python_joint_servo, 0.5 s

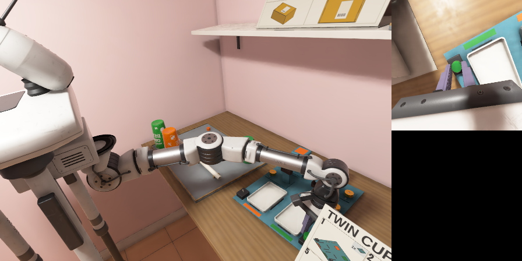R joints 17 93 100 45 -111 -95 -52, 715 -430 851, -26 4 -96, 16 99 0, 22. Torso joints 596. Base. Camera 271 -697 1508, 37 80 -48, 86 -48 -15
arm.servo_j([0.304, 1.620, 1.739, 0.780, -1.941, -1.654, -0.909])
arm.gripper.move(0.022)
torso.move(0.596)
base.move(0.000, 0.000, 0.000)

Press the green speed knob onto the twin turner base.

arm.servo_j([0.300, 1.651, 1.787, 0.795, -1.995, -1.638, -0.909])
arm.gripper.move(0.038)
torso.move(0.591)
